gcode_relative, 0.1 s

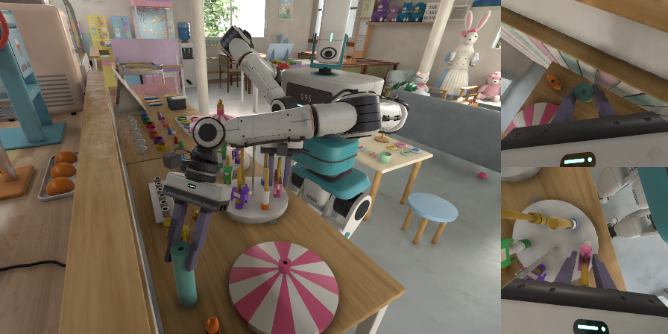R 300 55 80, 0 0 -100, -79 62 0, 39. L 716 225 133, 44 24 -86, 48 -88 0, 40. Base. Camera 826 596 549, -53 -70 -48, -81 59 2

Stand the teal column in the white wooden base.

T1 G91 G1 X0.0 Y0.0 Z0.0 A0.0 B0.0 C0.0 S41.7
T2 G91 G1 X0.0 Y0.0 Z0.0 A0.0 B0.0 C0.0 S5.8
